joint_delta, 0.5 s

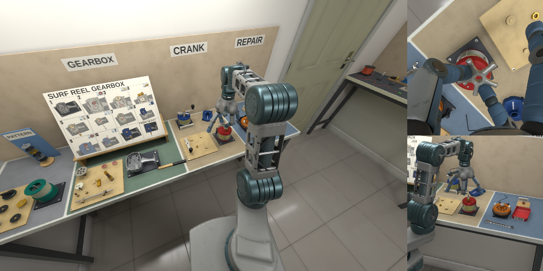R joints 16 -20 12 95 -1 72 -22, 593 -20 142, 0 0 -100, 90 44 0, 17, tips 0 -18 156, 97 0 156, 0 18 157, -97 0 156. Torso joints 545. Camera 20 154 668, 68 -8 -72, -11 -99 0

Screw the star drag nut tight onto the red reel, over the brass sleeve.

R502536525469512508577486t500512494i500500500m500479488r501500500
